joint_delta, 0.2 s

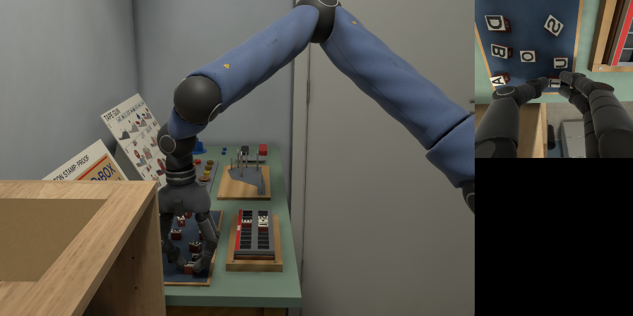R joints -30 136 24 108 -64 35 -17, 688 -454 39, -5 2 -100, -90 42 5, 17, tips 0 -20 176, 15 19 178, -15 19 178. Torso joints 381. Base. Camera 875 383 523, -32 -90 -29, -94 34 -1

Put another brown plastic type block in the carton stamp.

R501501500499500501499486t500506498i500495499m500495499 B500500500
